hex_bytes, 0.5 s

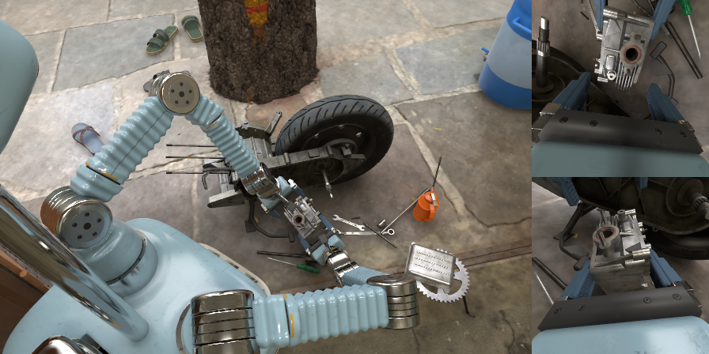R 81 1136 615, -38 31 87, 78 -41 48, 84. L 3 1064 671, 37 91 20, -77 42 -48, 94. Camera 1238, -5 81 59, 100 6 0

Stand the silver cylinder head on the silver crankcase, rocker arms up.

8047F97F780080A7DC3667FD7FE876800800800000
